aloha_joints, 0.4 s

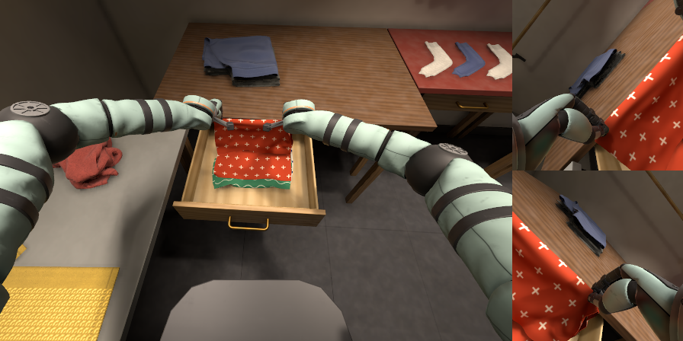R joints 68 31 -67 72 38 -69 94, 669 -100 796, 21 -2 -98, 98 -7 21, 0, tips 16 40 102, 19 48 106, 5 43 103. L joints 83 38 -94 71 44 -47 98, 682 125 796, 21 -1 -98, -97 7 -21, 0, tips 10 -37 103, 17 -35 103, 3 -43 107. Torso joints 214. Base. Head 0 49. Camera 154 0 1322, 53 0 -85, 0 -100 0
[1.444, 0.666, -1.634, 1.236, 0.761, -0.823, 1.705, 0.00, 0.010, -0.037, 0.103, 0.017, -0.035, 0.103, 0.003, -0.043, 0.107, 1.194, 0.543, -1.165, 1.257, 0.669, -1.206, 1.642, 0.00, 0.016, 0.040, 0.102, 0.019, 0.048, 0.106, 0.005, 0.043, 0.103, 0.214, 0.000, 0.000, 0.000, 0.001, 0.851]

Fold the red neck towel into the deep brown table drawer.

[1.436, 0.599, -1.632, 1.091, 0.752, -0.743, 1.645, 0.01, 0.018, -0.070, 0.082, 0.015, -0.018, 0.092, 0.005, -0.027, 0.097, 1.216, 0.495, -1.172, 1.125, 0.643, -1.110, 1.589, 0.00, 0.018, 0.066, 0.085, 0.015, 0.023, 0.092, 0.004, 0.035, 0.099, 0.214, 0.000, 0.000, 0.000, 0.001, 0.848]
